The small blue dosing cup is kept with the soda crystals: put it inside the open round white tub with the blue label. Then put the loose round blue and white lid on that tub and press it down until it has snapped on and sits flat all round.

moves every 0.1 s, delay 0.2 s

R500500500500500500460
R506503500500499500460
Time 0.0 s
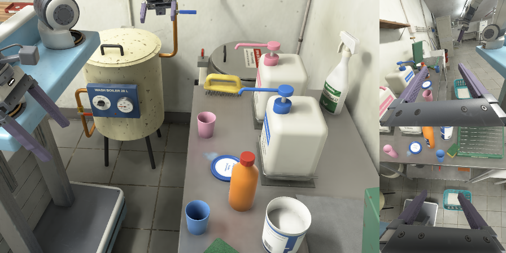C540 R440609365544590499491503400080e379517421 L478604493501507400400508499080e446537533

R516507499501496501460
R530513499502493501484
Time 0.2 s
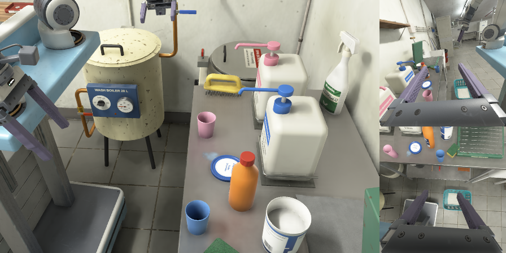C540 R440610365544590499492503400044e379517421 L478604493501507400400508499080e446537533

R542520499502491501500
R550526502501491501500
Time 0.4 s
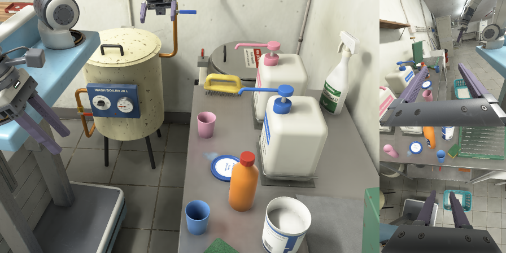C540 R445612365543590502495504400028e382516415 L478604493501507400400508499080e446537533

R552530504501490501500
R553532506500491500500
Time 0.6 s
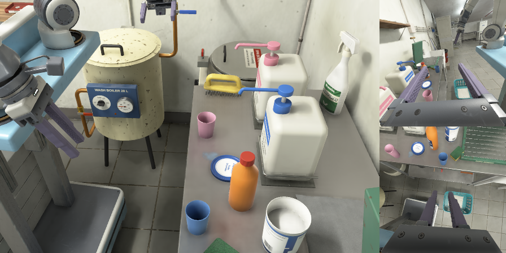C540 R456617365541591506502505400028e388515407 L478604493501507400400508499080e446537533

R552533507499491500500
R552533509498491500500
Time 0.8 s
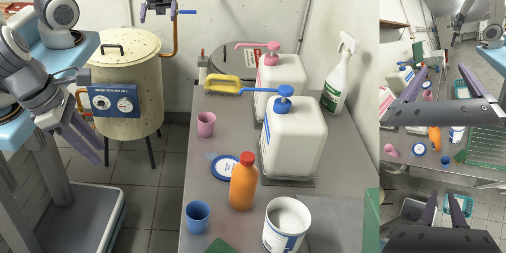C540 R465623367540591509508506401028e396516399 L478604493502507400400508499080e446537533

R551534510498491500500
R551535510498492499500
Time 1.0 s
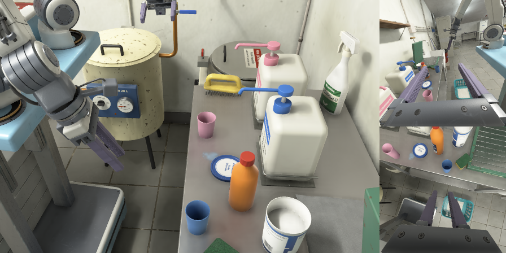C540 R472628368540591510513505401028e405518394 L478604493502507400400508499080e446537533

R550536510498492499500
R549537511497492499500
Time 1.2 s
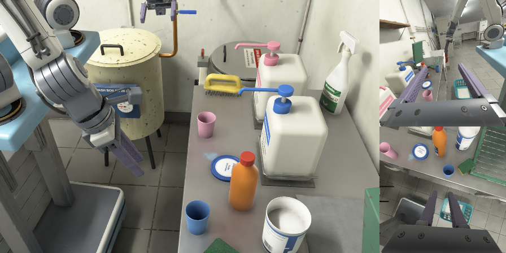C540 R483636370539591511519504402028e414522390 L478604493502507400400508499080e446537533

R548538511497491499500
R544540510497491499500
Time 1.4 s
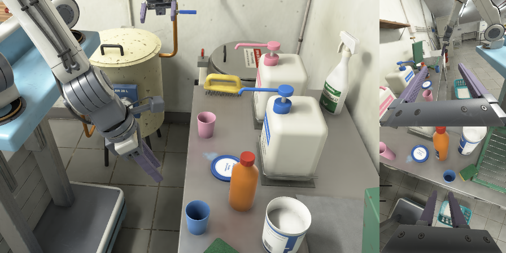C540 R492643372538592511524502403028e424526387 L478604493502507400400508499080e446537533

R539543509497491499500
R529540507497493500500
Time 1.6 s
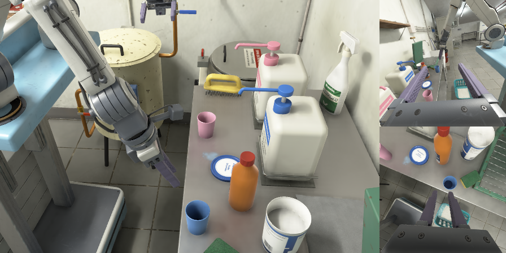C540 R498648374538592512528501404028e432532386 L478604493502507400400508499080e446537533

R517535504
R507523501499498500500
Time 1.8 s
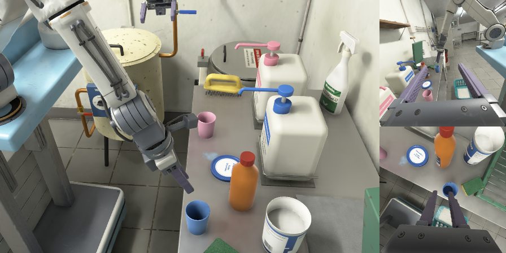C540 R504656375537592512533499406028e440538385 L478604493502507400400508499080e446537533

hold
hold
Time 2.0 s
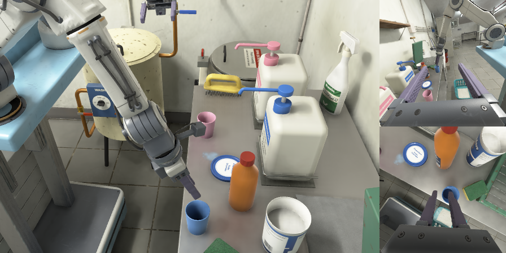C540 R505661376537592512535498406028e443542384 L478604493501507400400508499080e446537533

R500500499
hold
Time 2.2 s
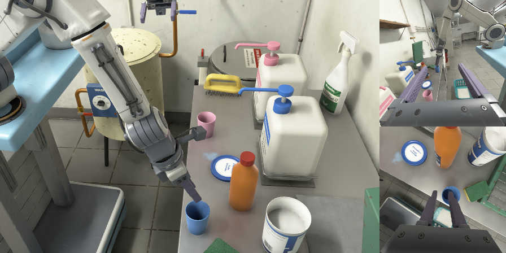C540 R505662376537592512535498406028e444542384 L478604493501507400400508499080e446537533

hold
R500504500
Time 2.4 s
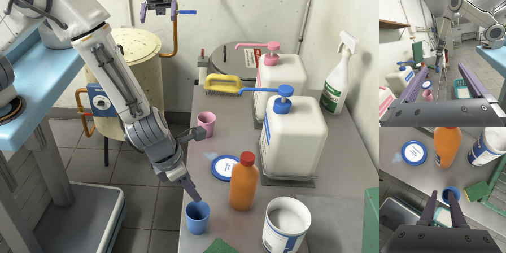C540 R505662376537592512535498406028e444542384 L478604493501507400400508499080e446537533

R500511500499500499500
R500518500
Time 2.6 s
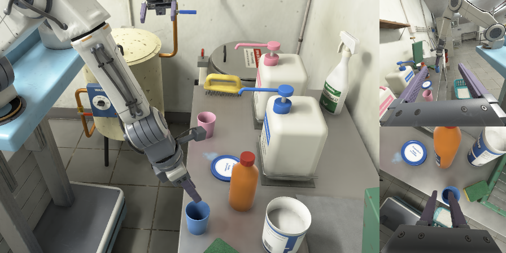C540 R505662376537592512535498406028e444542384 L478604493501507400400508499080e446537533

R500522500
R500523500
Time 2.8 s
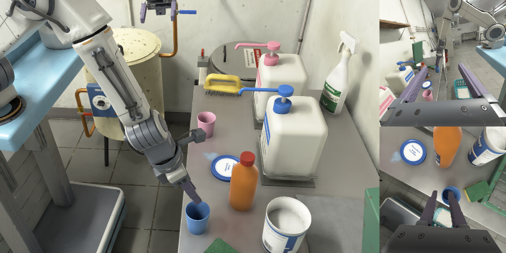C540 R505665376538592511535497406028e446544383 L478604493501507400400508499080e446537533

R500521500
R500515500
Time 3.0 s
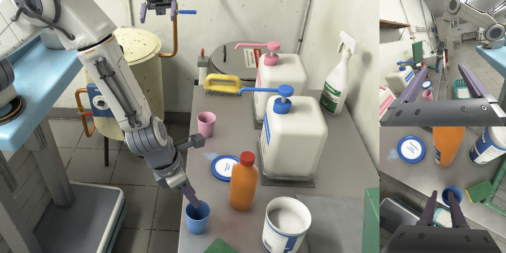C540 R506670376538592511535497406028e448547382 L478604493501507400400508499080e446537533

hold
hold
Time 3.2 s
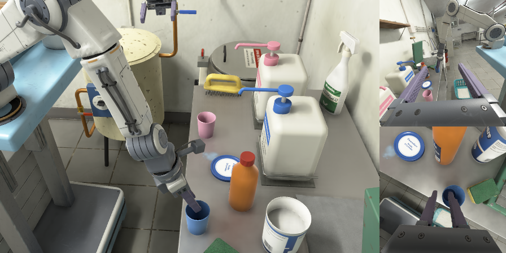C540 R505672376538592511535497406028e449549382 L478604493501507400400508499080e446537533

hold
R500500500500500500496
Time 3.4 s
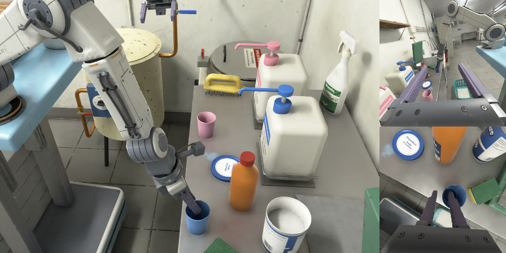C540 R505673376538592511535497406028e450550382 L478604493501507400400508499080e446537533

hold
R500500500500500500496
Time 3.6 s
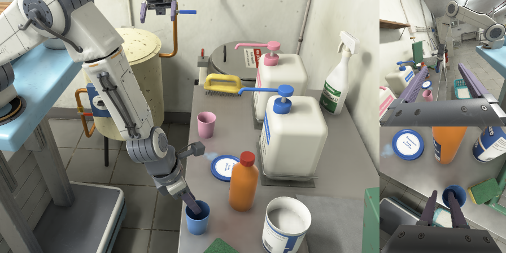C540 R505673376538592511535497406024e450550382 L478604493501507400400508499080e446537533

hold
R500500500500500500496
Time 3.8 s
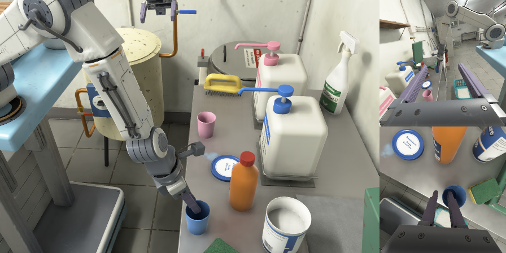C540 R506673376538592511535497406020e450550382 L478604493501507400400508499080e446537533

hold
R500500500500500500496
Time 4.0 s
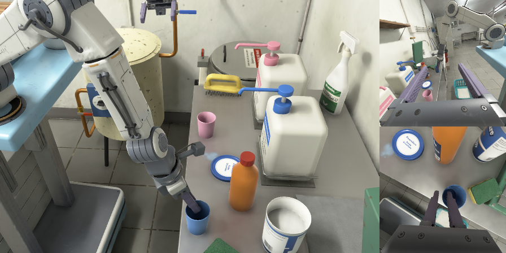C540 R506673376538592511535497406016e450550382 L478604493501507400400508499080e446537533

hold
R500500500500500500497
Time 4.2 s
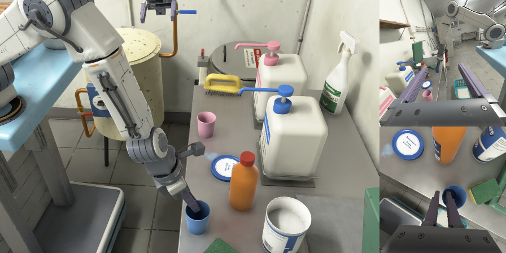C540 R506673376538592511535497406012e450550382 L478604493501507400400508499080e446537533

hold
R500500500500500500497
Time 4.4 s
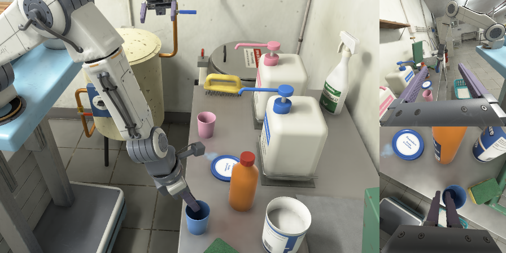C540 R506673376538592511535497406008e450550382 L478604493501507400400508499080e446537533

hold
R500500500
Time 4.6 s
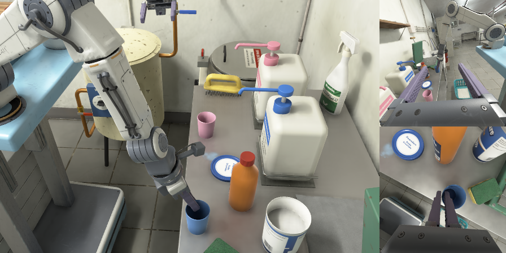C540 R506673376538592511535497406006e450550382 L478604493501507400400508499080e446537533

hold
hold
R500499500500500500506
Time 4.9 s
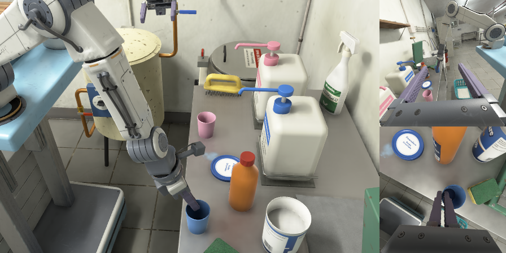C540 R506673375538592511535497406006e450550382 L478604493501507400400508499080e446537533

R500495500
R500490500
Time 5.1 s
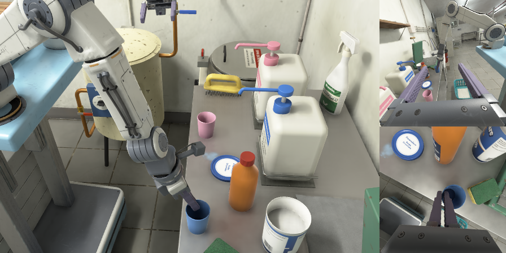C540 R506673375538592511535497406006e450550382 L478604493501507400400508499080e446537533

R501485500
R503480499501499500500
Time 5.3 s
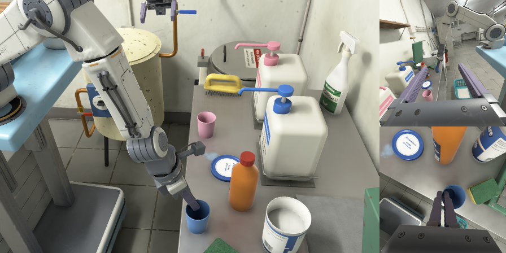C540 R506672375538592511535497406005e449549382 L478604493501507400400508499080e446537533

R510473497
R517467494501498500500
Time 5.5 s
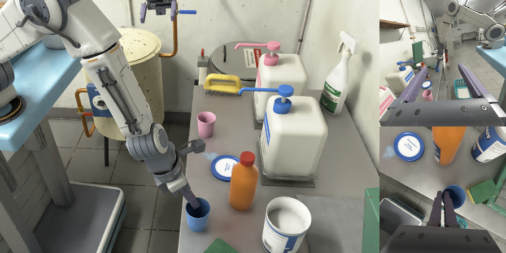C540 R506669375538592511535497406005e447547383 L478604493501507400400508499080e446537533

R527461491501498501500
R535458488500498501500
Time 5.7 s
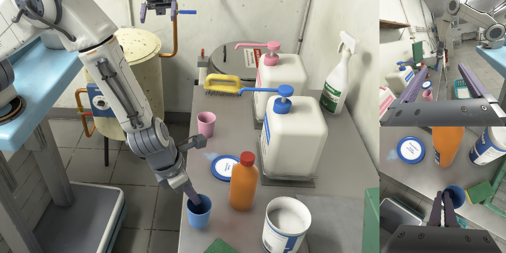C540 R508664375538592512536498407005e446544383 L478604493501507400400508499080e446537533

R541458486
R544460486500501500500
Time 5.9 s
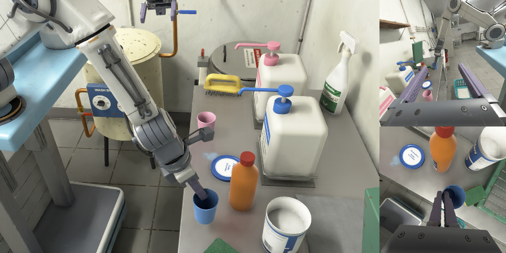C540 R513657373537592513537498407005e445543384 L478604493501507400400508499080e446537533

R547463487500502500500
R549466488500503500500
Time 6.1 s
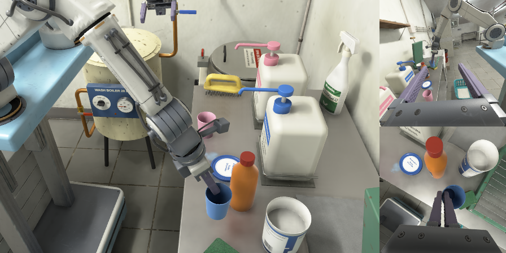C540 R521650371537592513538498407005e446544384 L478604493501507400400508499080e446537533

R552471488499504500500
R555477488500504499500
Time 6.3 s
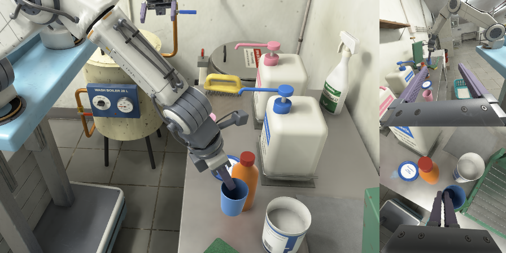C540 R529643369537592513537499407005e448547384 L478604493501507400400508499080e446537533

R553486489500505499500
R548494490500505499500
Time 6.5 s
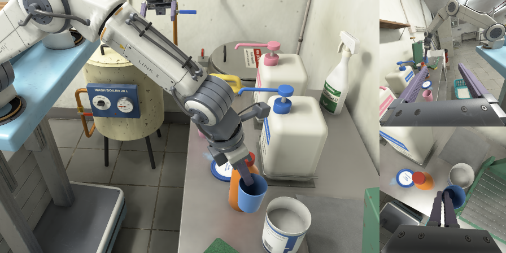C540 R538638367536592512534498406005e453553383 L478604493502507400400508499080e446537533

R539501493499505499500
R530505494499504499500
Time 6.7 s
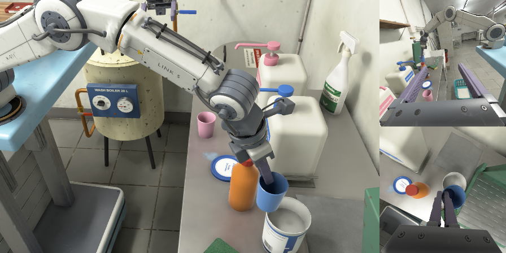C540 R547636365537592511532499405005e458563382 L478604493502507400400508499080e446537533

R519510496500503499500
R511514498500502499500
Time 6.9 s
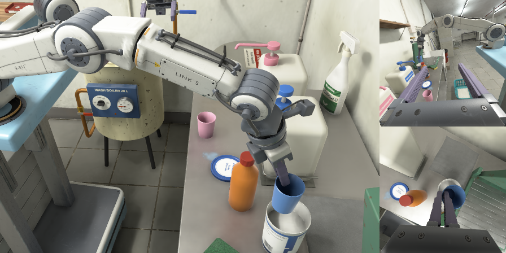C540 R554637364537592510529498404005e462573382 L478604493502507400400508499080e446537533

R505512499
hold
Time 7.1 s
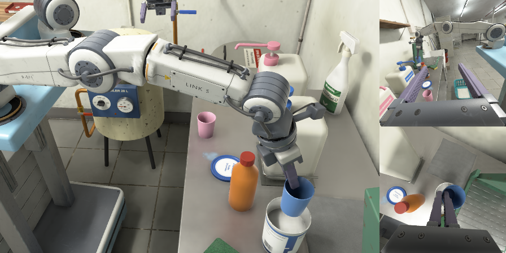C540 R557639363537592509527498404005e464580381 L478604493501507400400508499080e446537533

hold
hold
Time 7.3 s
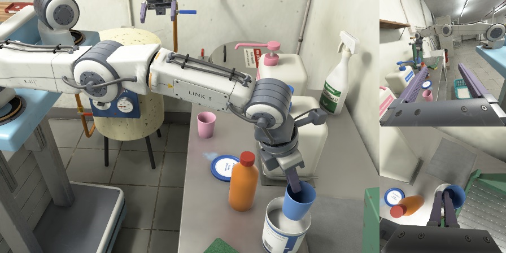C540 R558641363538592509527498404005e464581381 L478604493501507400400508499080e446537533

R500511500
R500522499
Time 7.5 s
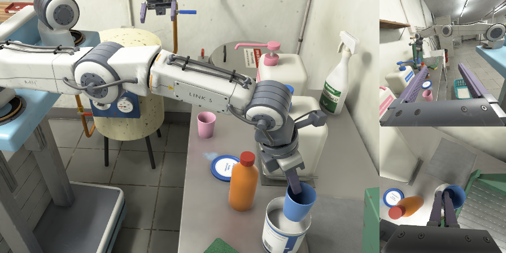C540 R558641363538592509527498404005e464581381 L478604493501507400400508499080e446537533

R500535499
R500541499
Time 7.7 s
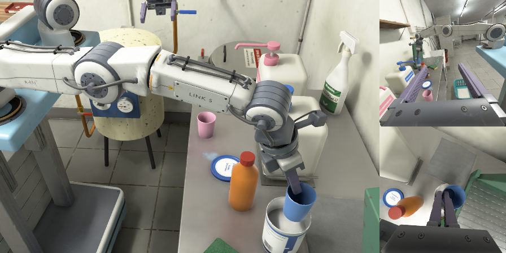C540 R558643363538592509527498404005e464582381 L478604493501507400400508499080e446537533

R500545499499500499500
R500545499
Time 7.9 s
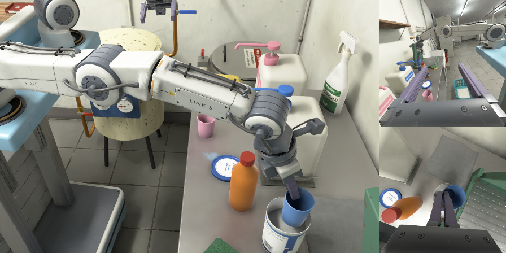C540 R558650363538592509527498404005e465585381 L478604493501507400400508499080e446537533

R500542500
R500538501
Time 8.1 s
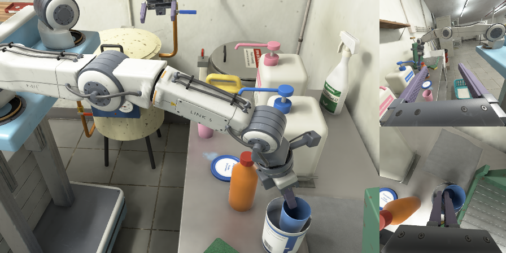C540 R558658363538592508527498404005e465588381 L478604493501507400400508499080e446537533

R500529500
R500520500
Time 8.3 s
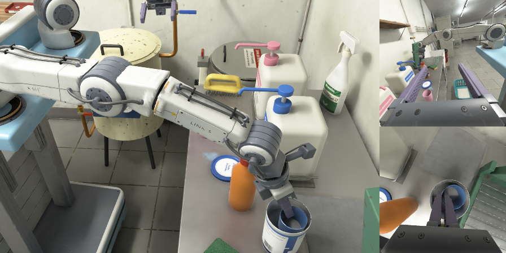C540 R558665363538592508527497404005e466592381 L478604493501507400400508499080e446537533

R500510500
hold
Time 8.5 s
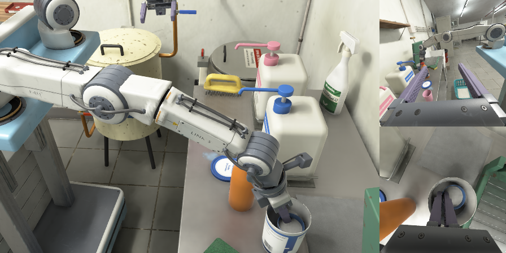C540 R558671363539592508527497404005e466595381 L478604493501507400400508499080e446537533

hold
R499502500501500501510
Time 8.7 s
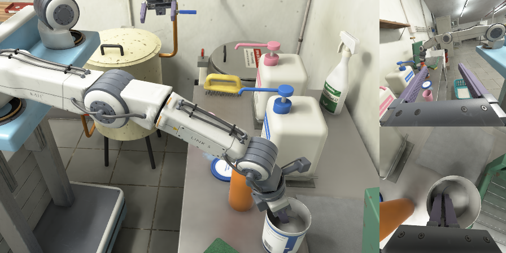C540 R558672363539592508526497404005e466596381 L478604493501507400400508499080e446537533

R499502500501500500507
hold
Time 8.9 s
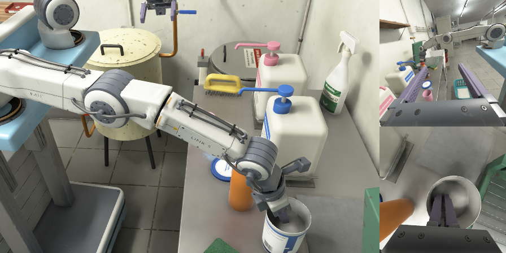C540 R558672363539592508526497404015e466596381 L478604493501507400400508499080e446537533

hold
hold
